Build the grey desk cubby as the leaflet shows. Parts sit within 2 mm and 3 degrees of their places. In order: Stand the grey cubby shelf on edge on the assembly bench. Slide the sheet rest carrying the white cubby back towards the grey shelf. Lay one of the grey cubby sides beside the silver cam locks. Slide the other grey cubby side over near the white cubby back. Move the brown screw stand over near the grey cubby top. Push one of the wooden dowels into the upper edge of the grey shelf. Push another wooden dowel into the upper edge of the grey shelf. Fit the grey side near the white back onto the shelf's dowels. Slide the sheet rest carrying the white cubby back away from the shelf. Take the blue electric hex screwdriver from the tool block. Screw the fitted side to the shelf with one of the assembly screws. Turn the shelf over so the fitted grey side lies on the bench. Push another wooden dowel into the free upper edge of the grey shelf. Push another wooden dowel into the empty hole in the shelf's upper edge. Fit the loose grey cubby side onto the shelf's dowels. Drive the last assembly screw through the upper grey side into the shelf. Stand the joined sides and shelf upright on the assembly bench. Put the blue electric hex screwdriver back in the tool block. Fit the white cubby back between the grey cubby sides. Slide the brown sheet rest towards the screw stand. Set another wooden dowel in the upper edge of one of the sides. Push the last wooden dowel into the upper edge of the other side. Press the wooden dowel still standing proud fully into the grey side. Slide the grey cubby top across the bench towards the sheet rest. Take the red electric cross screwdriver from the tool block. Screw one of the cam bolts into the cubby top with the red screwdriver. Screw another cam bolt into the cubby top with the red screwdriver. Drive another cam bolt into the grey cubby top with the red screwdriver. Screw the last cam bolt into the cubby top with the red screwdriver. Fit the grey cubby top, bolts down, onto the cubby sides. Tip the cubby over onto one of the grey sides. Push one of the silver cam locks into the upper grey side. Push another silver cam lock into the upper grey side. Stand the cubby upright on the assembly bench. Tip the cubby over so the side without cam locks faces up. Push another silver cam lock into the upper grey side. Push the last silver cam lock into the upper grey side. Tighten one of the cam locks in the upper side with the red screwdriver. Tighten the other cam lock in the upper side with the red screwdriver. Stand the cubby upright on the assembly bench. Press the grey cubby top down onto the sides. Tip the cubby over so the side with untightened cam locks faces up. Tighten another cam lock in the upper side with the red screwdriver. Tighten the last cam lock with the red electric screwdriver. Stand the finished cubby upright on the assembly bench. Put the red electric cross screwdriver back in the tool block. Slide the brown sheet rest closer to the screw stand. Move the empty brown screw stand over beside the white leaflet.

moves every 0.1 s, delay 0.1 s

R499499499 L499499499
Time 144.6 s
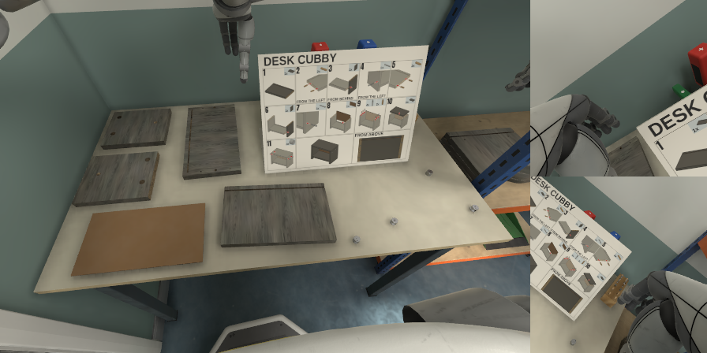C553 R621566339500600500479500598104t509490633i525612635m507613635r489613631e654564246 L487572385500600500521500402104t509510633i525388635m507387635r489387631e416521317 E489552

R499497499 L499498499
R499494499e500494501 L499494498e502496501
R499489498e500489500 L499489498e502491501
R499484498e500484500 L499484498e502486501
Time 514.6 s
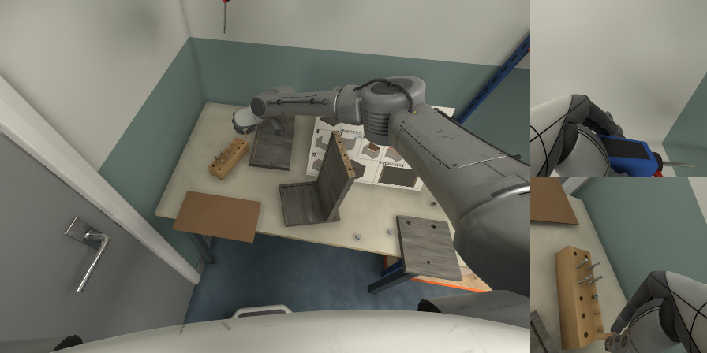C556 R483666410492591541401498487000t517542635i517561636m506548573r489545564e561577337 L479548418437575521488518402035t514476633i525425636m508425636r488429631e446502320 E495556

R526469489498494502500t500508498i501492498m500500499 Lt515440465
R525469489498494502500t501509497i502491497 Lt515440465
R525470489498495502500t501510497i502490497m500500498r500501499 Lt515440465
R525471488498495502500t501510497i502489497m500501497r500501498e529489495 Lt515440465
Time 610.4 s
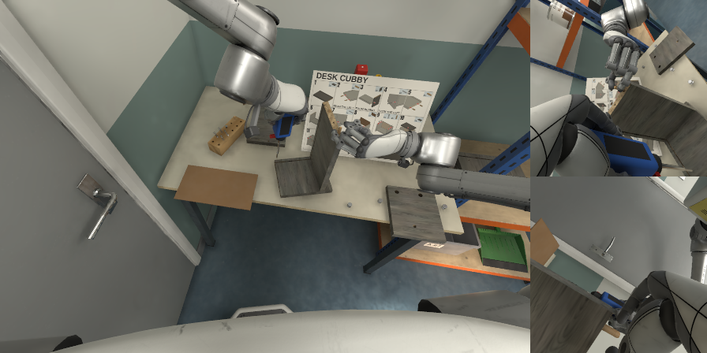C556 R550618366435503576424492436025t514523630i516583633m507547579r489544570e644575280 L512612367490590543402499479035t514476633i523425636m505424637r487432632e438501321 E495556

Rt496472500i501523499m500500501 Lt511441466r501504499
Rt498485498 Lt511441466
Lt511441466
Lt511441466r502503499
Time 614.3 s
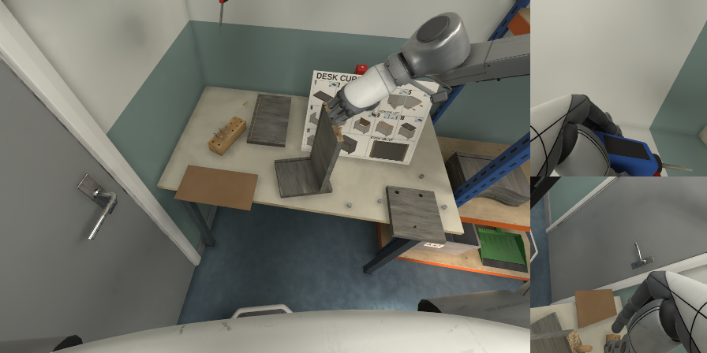C556 R546608364480591537413500452003t516536634i517564635m507547580r489544571e630523304 L478548417437575521489518402035t514476633i523425636m505424637r487432632e454492314 E495556

Lt510442467
Lt509442467
Lt509442467
R499500498 Lt509442467
R500507497 Lt509442467
R501513496 Lt509442467
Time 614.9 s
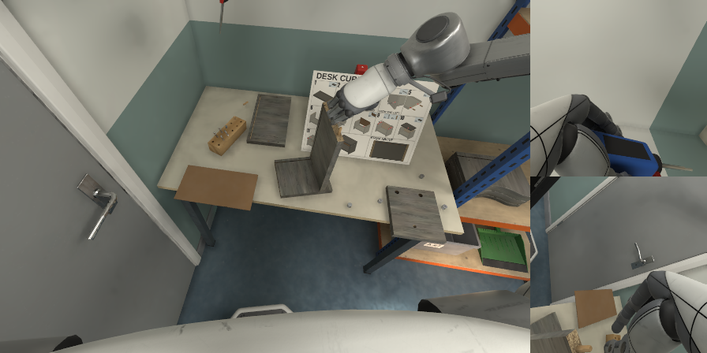C556 R546608364480591537413500452003t516536634i517564635m507547580r489544571e630524305 L478548418437575521489518402035t514476633i523425636m505424637r487432632e454492315 E495556

R500513496 Lt509442467
R500510497 Lt509442467
R499508498500500500500 Lt509442467
R499509498 Lt509442467
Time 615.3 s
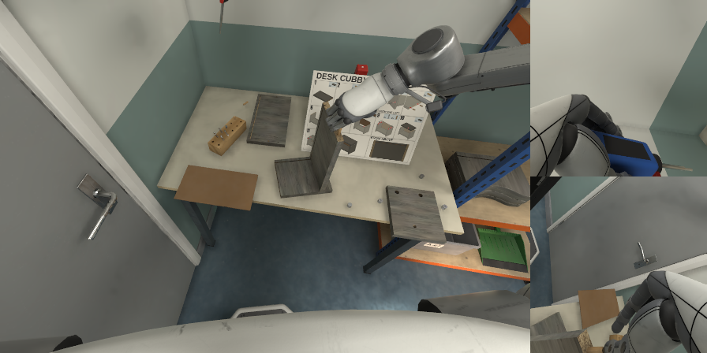C556 R546613363480591537413500452003t516536634i517564635m507547580r489544571e630526305 L478548418437575521489518402035t514476633i523425636m505424637r487432632e454492315 E495556

R499512498 Lt509442467
R500514498 Lt509442467
R500517499 Lt509442467
R500519499t500501500 Lt509442467
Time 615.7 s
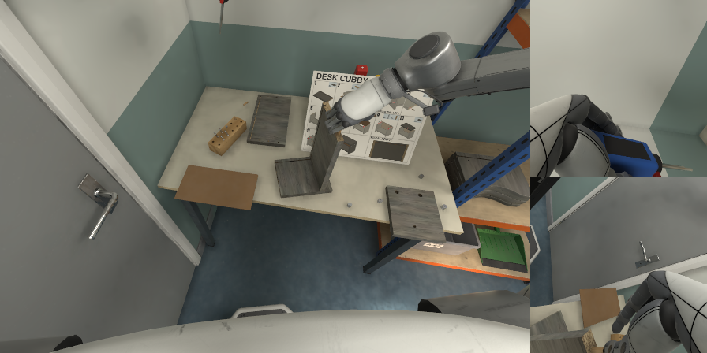C556 R546615364480590538413501452003t516536634i517564635m507547580r489544571e630528307 L478548418437575522489519402035t514476633i523425636m505424637r487432632e454493316 E495556

R500520499 Lt509442467
R500521499 Lt509442467
R500521498 Lt509442467
R499520498 Lt509442467
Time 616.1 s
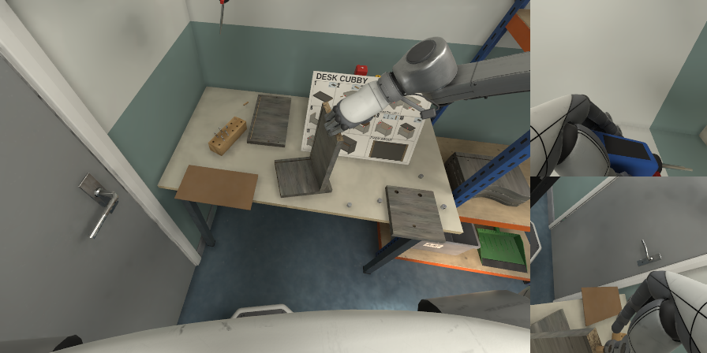C556 R547618365480590539412502452003t516537634i517564635m507547580r489544571e630529308 L478548419437575522489519402035t514476633i523425636m505424637r487432632e455493317 E495556

Lt509442467
R500519499 Lt509442467
Lt509442467
Rt500501501 Lt509442467
Lt509442467
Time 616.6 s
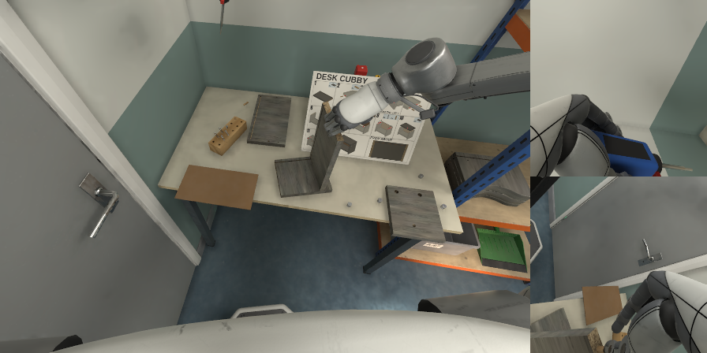C556 R547618365481590540412503452003t516537634i517564635m507547580r489544571e630529309 L478548419437575522489519402035t514476633i523425636m505424637r487432632e455494317 E495556

Lt508442467
R500517498 Lt508442467
R500508499 Lt508442467
R500497499 Lt508442467
R499487499t500500501 Lt508442467m500522491
R498476498 Lt508442467
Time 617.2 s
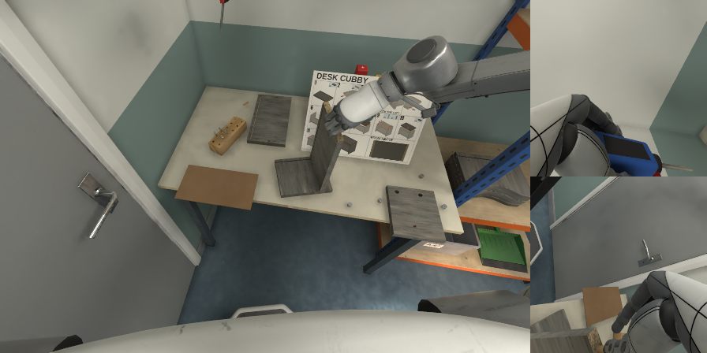C556 R547617364481590538413502452002t516538634i517564635m507547580r489544571e630528307 L478548419437575521489518402035t514476633i523425636m505424637r487432632e455493316 E495556

R498469495 Lt508442467
R499470495t500500499 Lt508442467
R498481497 Lt508442467
Lt508442467
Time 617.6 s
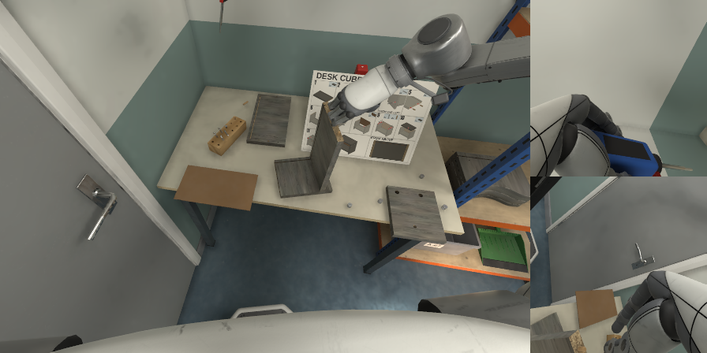C556 R546607363480591537413500451002t516537635i517564635m507547580r489544571e631523303 L478548418437575522489519402035t514476633i523425636m505425636r487432632e454492314 E495556

Lt508442467
Lt508442467
Lt508442467
Lt508442467
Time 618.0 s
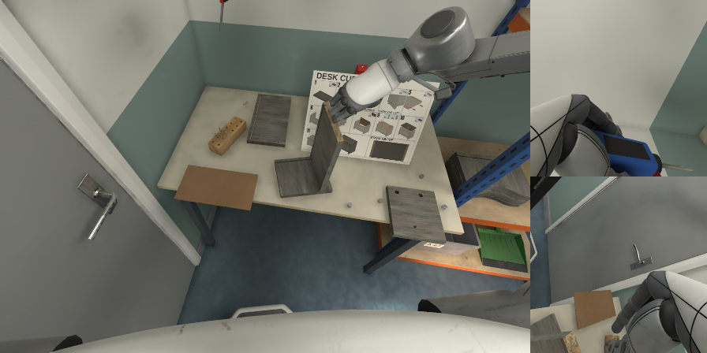C556 R546606363480591537413500452002t516537634i517564635m507547580r489544571e631523303 L478548418437575521489518402035t514476633i523425636m505424636r487432632e454493314 E495556

R499498496 Lt508442467
R500498496 Lt508442467
Lt508442467
Lt508442467
